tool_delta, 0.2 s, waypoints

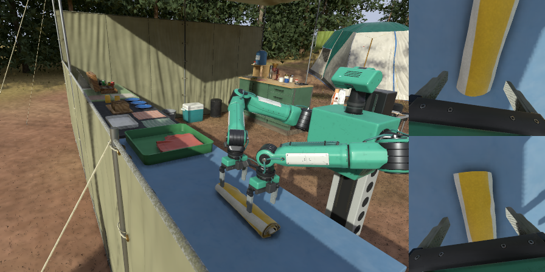R 147 573 986, 0 100 0, 86 0 51, 110. L 237 573 811, 0 100 -1, 86 1 51, 110. Base. Camera 670, 1 34 94, 100 -3 0

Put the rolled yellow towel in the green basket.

R500500516501499500500 L500503517501500501500 B500500500
